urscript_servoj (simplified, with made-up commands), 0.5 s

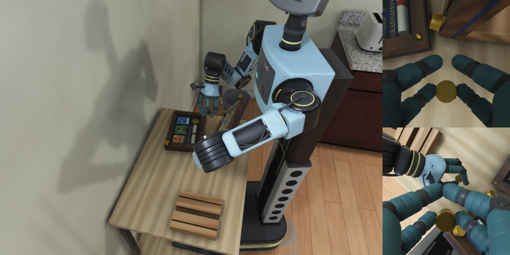R joints 8 16 -33 143 34 -111 128, 318 -35 343, 17 41 -89, 34 -88 -34, 0, tips 18 -9 127, 19 4 126, -19 17 131, -19 -18 131. L joints 79 21 -144 98 -123 -5 -100, 313 6 107, -8 -65 -75, -94 30 -16, 8, tips 19 13 129, 19 -11 129, -19 -18 131, -19 18 131. Torso joints 889. Base. Camera 386 748 1089, 0 -68 -73, -100 2 -2
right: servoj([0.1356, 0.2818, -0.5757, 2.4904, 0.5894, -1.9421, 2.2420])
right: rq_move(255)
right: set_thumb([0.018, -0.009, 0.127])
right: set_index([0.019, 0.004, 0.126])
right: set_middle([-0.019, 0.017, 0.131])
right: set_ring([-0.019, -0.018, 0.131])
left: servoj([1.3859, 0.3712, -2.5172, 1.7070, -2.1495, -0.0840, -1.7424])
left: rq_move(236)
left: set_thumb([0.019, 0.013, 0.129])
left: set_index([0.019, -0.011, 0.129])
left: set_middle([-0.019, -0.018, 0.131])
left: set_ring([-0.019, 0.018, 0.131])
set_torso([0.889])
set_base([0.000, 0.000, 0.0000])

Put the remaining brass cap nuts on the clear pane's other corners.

right: servoj([0.7232, 0.4547, -0.3104, 2.1208, 1.5435, -1.9648, 2.2744])
right: set_thumb([0.018, -0.008, 0.127])
right: set_index([0.019, 0.002, 0.125])
right: set_middle([-0.019, 0.001, 0.124])
right: set_ring([-0.019, -0.002, 0.124])
left: servoj([1.3001, -0.0688, -2.5641, 1.2351, -2.4860, -0.3560, -0.9677])
left: rq_move(235)
left: set_thumb([0.019, 0.014, 0.129])
left: set_index([0.019, -0.013, 0.129])
left: set_middle([-0.019, -0.013, 0.129])
left: set_ring([-0.019, 0.013, 0.129])
set_base([0.000, 0.000, 0.0004])
